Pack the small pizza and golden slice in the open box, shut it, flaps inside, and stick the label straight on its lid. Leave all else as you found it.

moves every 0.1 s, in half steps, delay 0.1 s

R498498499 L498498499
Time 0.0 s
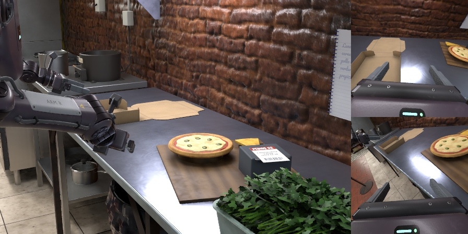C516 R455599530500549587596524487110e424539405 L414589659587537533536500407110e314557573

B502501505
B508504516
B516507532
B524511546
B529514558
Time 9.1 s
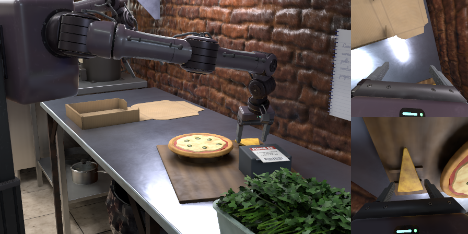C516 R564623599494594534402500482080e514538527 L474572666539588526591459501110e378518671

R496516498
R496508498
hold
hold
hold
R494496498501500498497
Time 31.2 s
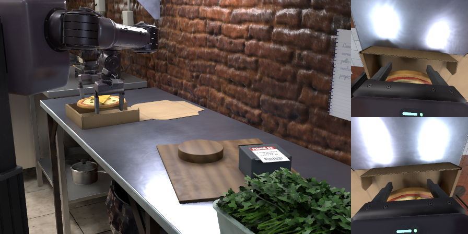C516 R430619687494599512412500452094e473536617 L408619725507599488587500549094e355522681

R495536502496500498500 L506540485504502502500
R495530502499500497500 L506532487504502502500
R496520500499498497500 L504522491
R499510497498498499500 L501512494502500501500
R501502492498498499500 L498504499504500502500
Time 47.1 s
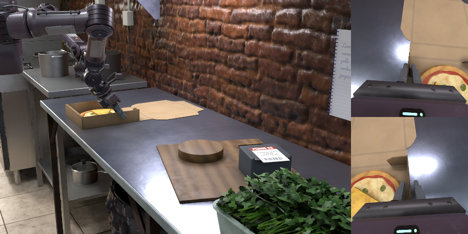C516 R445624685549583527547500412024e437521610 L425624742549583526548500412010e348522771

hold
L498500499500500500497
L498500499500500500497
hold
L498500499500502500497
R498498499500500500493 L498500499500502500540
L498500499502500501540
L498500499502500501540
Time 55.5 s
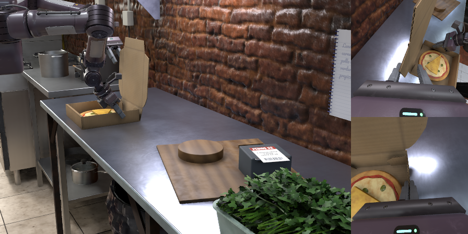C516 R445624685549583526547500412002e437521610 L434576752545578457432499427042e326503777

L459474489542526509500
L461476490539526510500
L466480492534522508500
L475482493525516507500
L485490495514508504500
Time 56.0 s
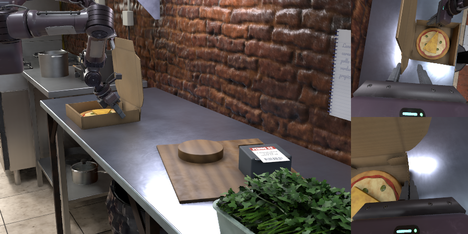C516 R445624685549583527547500412002e437521610 L424569749530593479416516449042e328491772

hold
L496498498
L498498499500500500500
hold
hold
hold
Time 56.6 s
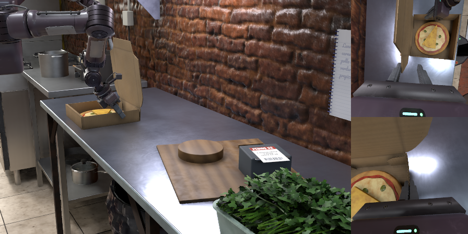C516 R445624685549583527547500412002e437521610 L423568749528595483413517453042e328489770

R499498497 L498500495
hold
hold
L499498497
hold
L499498497500500500495
hold
L497498497500500500495
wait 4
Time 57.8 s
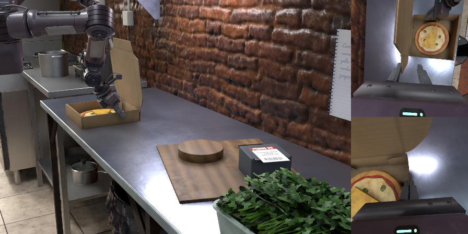C516 R445624685549583527547500412002e437521610 L423568749528595483413517453042e328489770

L499498497500500500495
hold
hold
hold
L497498497500500500495
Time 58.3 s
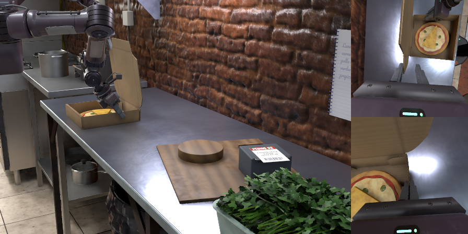C516 R445624685549583527547500412002e437521610 L423568749528595483413517453032e328489770

hold
L499498497501500498495
hold
L497498497500500500495
hold
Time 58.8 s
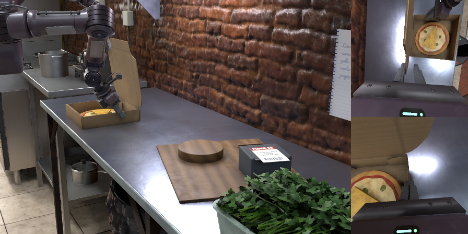C516 R445624685549583527547500412002e437521610 L423568749528594483414518453017e328489770

L498498499500500500495
hold
L497500497502500501496
L497500497
L499498497500500500497
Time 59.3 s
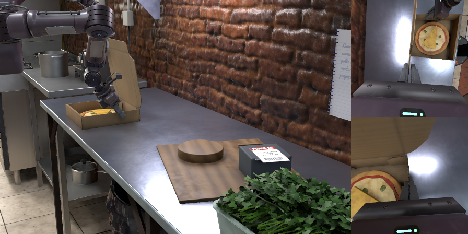C516 R445624685549583527547500412002e437521609 L423568749528595484413517453007e328489770

hold
hold
hold
hold
R499498497500500500522
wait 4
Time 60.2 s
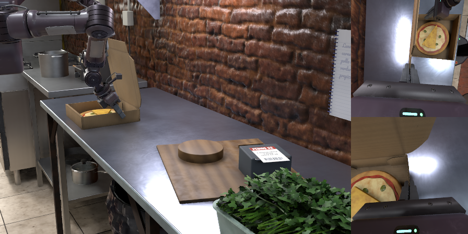C516 R445624685549583527547501412002e437521609 L423568749528595484413517453002e329489770

hold
hold
hold
R495488496
R489472491
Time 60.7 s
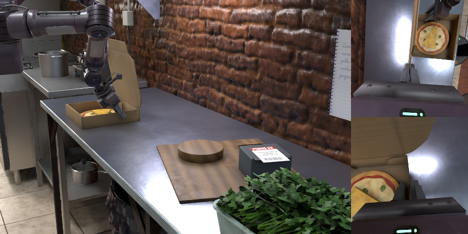C516 R445624685549583526547500412024e437521609 L423568749528595484413517453002e329489770

R483450484502502501500e495468481
R478430475507506505500
R483416464514516517500
R491410455529528534500
R498406454537536545500
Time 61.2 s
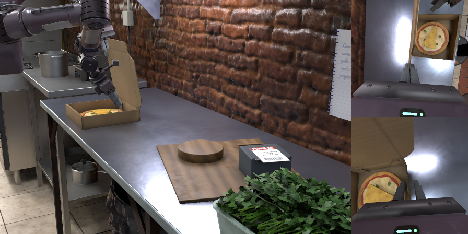C516 R441606679543585530539512409024e436513599 L423568749528595484413517453002e329489770

R504406460538540549500
R505406474536542553500
R506406485533542554500e456498426
R511406496530540557500
R512404507527540558500
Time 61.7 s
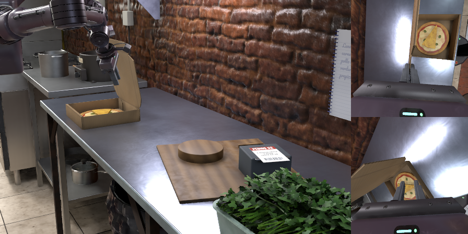C516 R443581671516586548487550414024e423512566 L423568749528595484413517453002e329489770

R513406516523540558500
R514404528519538561500
R516404539518536564500
R518402549516534564500e524480541
R517410551511530559500e525478543
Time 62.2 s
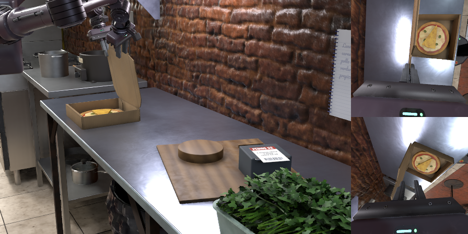C516 R448555678488577563431539439024e422510565 L423568749528595484413517453002e329489770

R512426547509526550500
R508450532505518533500
R503478512
hold
hold
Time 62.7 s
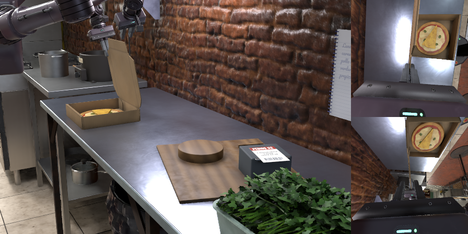C516 R451541687476568570413517453024e426507573 L423568749528595484413517453002e329489770

R496500498502500501500 L496498498
hold
R495504502
R493510512
R489520519
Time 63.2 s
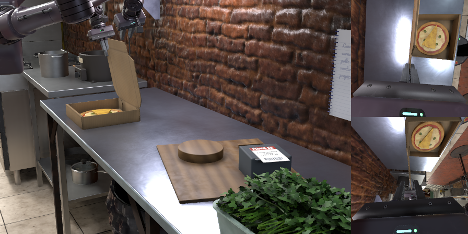C516 R450542687475567570413517454024e426507573 L423568749528595484413517453002e328489770

R489526526
R487528529
R487528529
R487528525
R489522521
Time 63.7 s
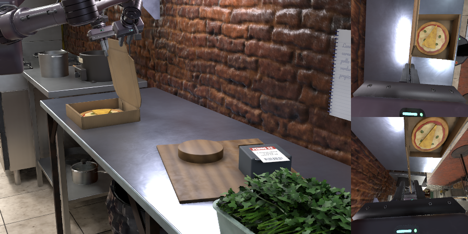C516 R448549695475567570413517453024e429510577 L423568749528595484413517453002e328489770

R492514514
hold
hold
hold
R496500498504502491496
R494500498510500478500
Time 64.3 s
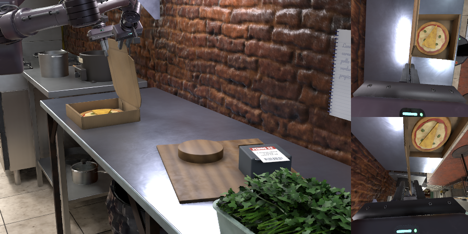C516 R447552698476567570413517453024e430511579 L423568749528595484413517453002e328489770

R490502493520500459500e479514452
R486504492533500440500e466526433
R484506491538500433500e460534430
R486510492537500431500
R487514494535500430500
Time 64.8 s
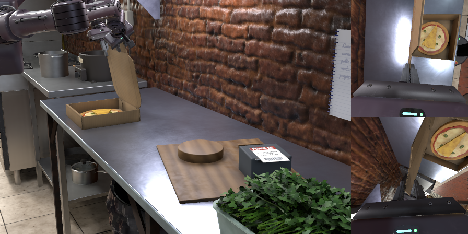C516 R445553697502554584430561463025e423516564 L423569748528595484413517453002e328489770

R486518496534500432496
R490524498534500432500
R494526498534500432496
R499528497535500430500
R503526499535502430496e535548546
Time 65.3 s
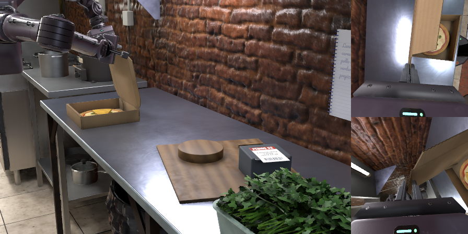C516 R442555695524511596484598492015e416528556 L423569749528594484414518453002e329489770

R504524500537502431500
R504520502537500429497
R505520504536500428500
R505518504535500430497
R505514504530500441500
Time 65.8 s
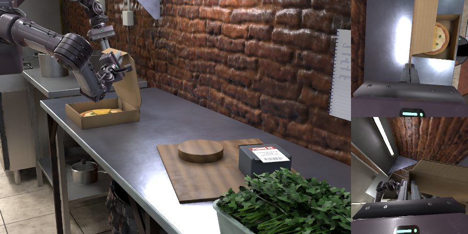C516 R444560696516463592547584526008e425543571 L423568749528595484414517453002e329489770

R501508503524500454500
R497504501514500473500
R496502500504500491497
hold
hold
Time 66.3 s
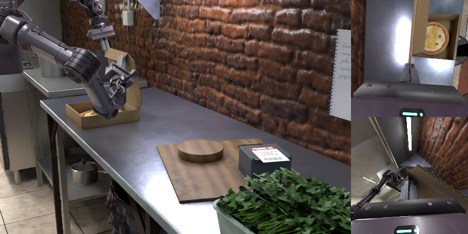C516 R445563696500444583572558539002e427554583 L423568748528595483413517453002e328489770

R496496500490500518522
R494492499479500539500
R491488496467500562500
R487484494459500578500
R489480495455500583500
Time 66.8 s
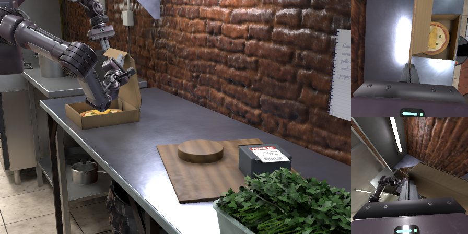C516 R444561696514460590552581528002e425546572 L423568749528595483413517453002e329489770

R492478499454498585500e464420432
R496480500455498583500e470430450
R497482497458498578500e483444475
R495484476468500558500e478464475
R492482453480502535500
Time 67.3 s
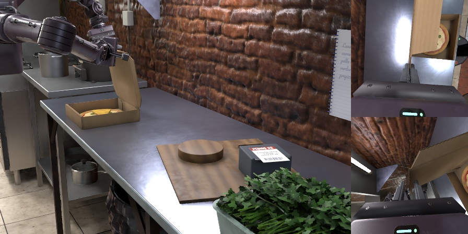C516 R442556696523516596478597489024e416527556 L423568749528595483413517453002e329489770

R490480439484496506500
R493476436480488480500
R507478449470478459500
R519482467460468441500
R527486479456462435500
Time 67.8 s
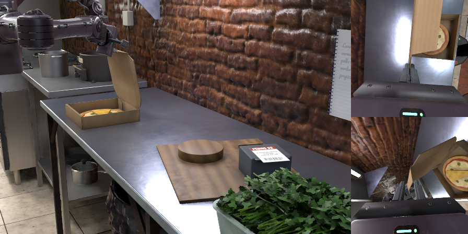C516 R442550681518536591482593467024e405524546 L422568748528595484413517453002e329489770

R526490485456458435500
R523492488456454435500
R520496489457450438500e543466541
R519498491457446442500
R518502493459442445500
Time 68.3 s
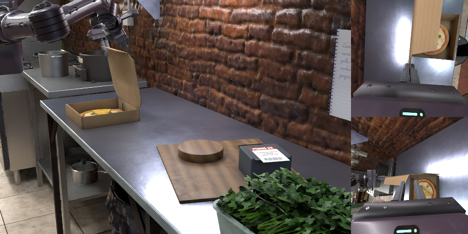C516 R450548677513562578553562442024e413518553 L423568749528595483413517453002e329489770

R514506497461438450500
R513510499462434453500
R512512503463430455500
R511514505464428458500e529450569
R509518508466426463500e525448574
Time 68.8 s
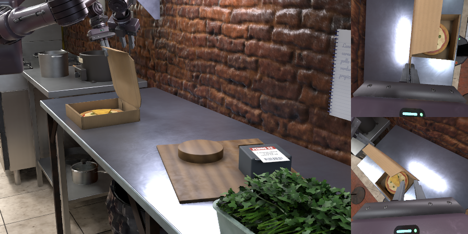C516 R455550676506582557597508477024e424507568 L423568749528595483413517453002e329489770

R509518510468424469500e522452579
R505518509472432475500e512450573
R503516508476446479500e504454561
R501508503486468487500e502474540
R498502499495488496500e501490518
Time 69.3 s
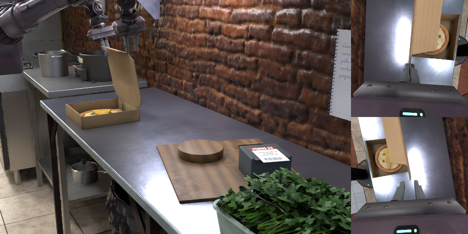C516 R457555679501594534590484541024e427494586 L423568749528595483413517453002e329489770

hold
hold
R498508504
R498518506
R499528508
